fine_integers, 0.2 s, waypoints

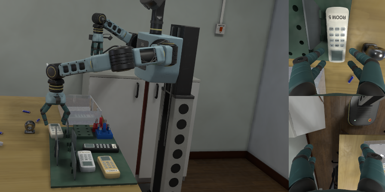R 272 -420 272, 0 0 -100, 0 100 0, 112, tips 19 -66 131, 19 66 131, -19 66 131, -19 -66 131. L 539 194 49, -1 0 -100, 100 6 -1, 58, tips 19 37 131, 19 -37 131, -19 -37 131, -19 37 131. Base. Camera 627 1632 525, -31 -92 -23, -95 29 10
27223,-41968,27183,1,-31398,-11,11170,1858,-6588,13114,1857,6572,13121,-1857,6571,13121,-1857,-6572,13120,53895,19409,4886,-21499,-22849,63,5786,1856,3710,13135,1857,-3696,13094,-1857,-3685,13082,-1857,3691,13091,0,0,0

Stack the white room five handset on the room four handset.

27247,-41930,27140,-2,-31405,3,11170,1857,-6583,13117,1857,6567,13123,-1857,6567,13123,-1857,-6567,13123,53895,19409,2686,-21498,-22862,49,5909,1856,3705,13139,1857,-3741,13070,-1857,-3763,13087,-1857,3725,13092,-18,36,1
